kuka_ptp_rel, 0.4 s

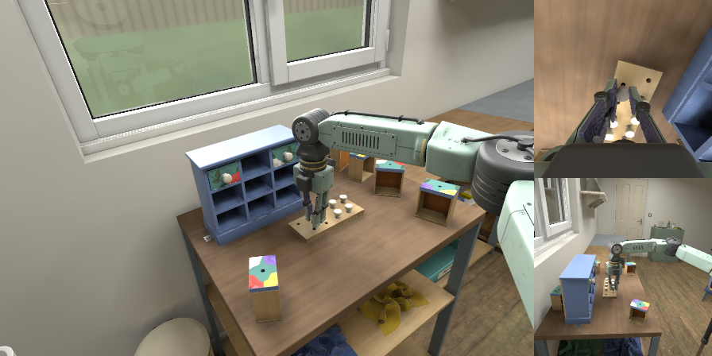R joints 54 103 -96 72 104 -88 -89, 816 -193 59, 0 0 -100, 96 27 0, 19. Torso joints 572. Base. Camera 321 188 528, 78 -40 -48, -50 -86 -10

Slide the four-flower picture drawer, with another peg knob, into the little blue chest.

PTP_REL {A1 1.47, A2 4.64, A3 2.39, A4 7.71, A5 3.62, A6 -1.34, A7 12.24}
GRIP(0.2)
